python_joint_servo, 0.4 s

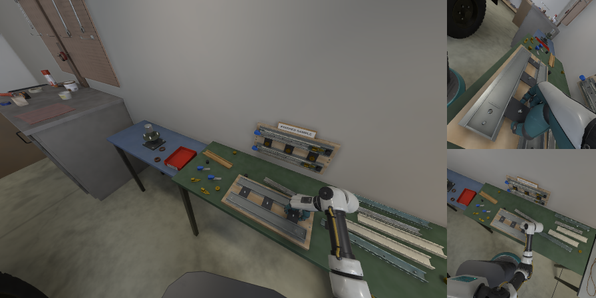R joints 17 17 94 51 -93 -61, 461 -230 31, 0 0 -100, 36 93 0, 26, tips 15 18 124, 15 74 125, 6 45 63, -10 43 56, -22 42 51. Torso joints 445. Base. Camera 75 13 698, 75 16 -64, 20 -98 0
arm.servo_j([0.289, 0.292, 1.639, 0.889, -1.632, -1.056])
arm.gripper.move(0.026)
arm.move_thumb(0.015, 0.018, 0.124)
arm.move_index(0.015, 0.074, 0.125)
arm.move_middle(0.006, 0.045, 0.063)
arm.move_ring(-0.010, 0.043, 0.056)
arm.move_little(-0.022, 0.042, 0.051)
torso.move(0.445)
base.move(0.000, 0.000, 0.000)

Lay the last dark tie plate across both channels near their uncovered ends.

arm.servo_j([0.290, 0.290, 1.636, 0.887, -1.631, -1.058])
arm.gripper.move(0.032)
arm.move_thumb(0.015, 0.013, 0.125)
arm.move_index(0.014, 0.079, 0.125)
arm.move_ring(-0.011, 0.043, 0.056)
arm.move_little(-0.021, 0.041, 0.051)
